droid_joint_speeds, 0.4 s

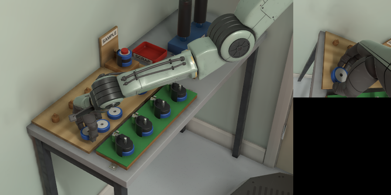R joints -35 35 45 -38 -75 88, 672 266 58, 0 0 -100, 71 -70 0, 42, tips 20 25 148, 31 86 150, 8 86 150, -13 48 77. Torso joints 720. Base. Camera 195 1219 1071, 23 -73 -64, -96 -29 0

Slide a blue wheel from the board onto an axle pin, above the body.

[-0.18, -0.17, 0.53, 0.03, -0.76, 0.41, 0.77, 0.000, 0.002, 0.000, 0.001, -0.006, 0.000, 0.000, -0.007, -0.002, 0.000, 0.001, -0.010, 0.000, 0.000, 0.000, 0.000]
